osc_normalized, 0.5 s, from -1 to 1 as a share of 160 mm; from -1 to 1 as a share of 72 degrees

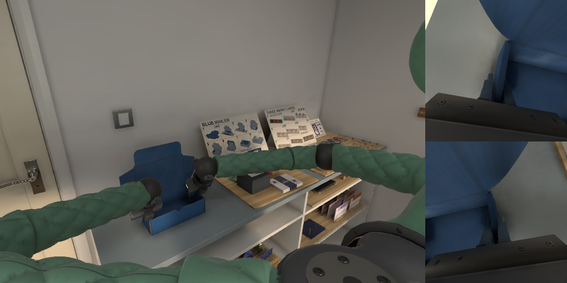R 831 132 41, 54 10 -83, 18 -98 0, 9. L 789 353 20, 52 9 -85, 17 -98 0, 15. Base. Camera 5 413 604, 85 -39 -34, -42 -91 -1

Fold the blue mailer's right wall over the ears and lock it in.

[-0.003, 0.002, -0.091, -0.001, 0.000, 0.001, 0.87, -0.144, 0.014, 0.527, -0.028, 0.140, 0.009, 0.48, 0.000, 0.000, 0.000]
